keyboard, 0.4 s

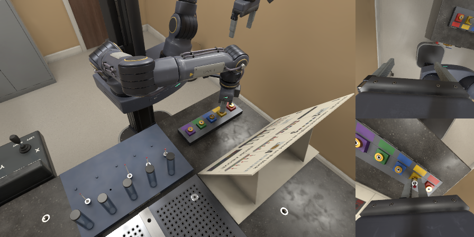R 178 601 564, 0 100 0, 25 0 97, 15. L 264 425 848, 0 100 0, -74 0 -67, 110. Base. Camera 664, 0 77 64, 100 0 0

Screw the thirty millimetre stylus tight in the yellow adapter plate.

R> w1 e48 x15
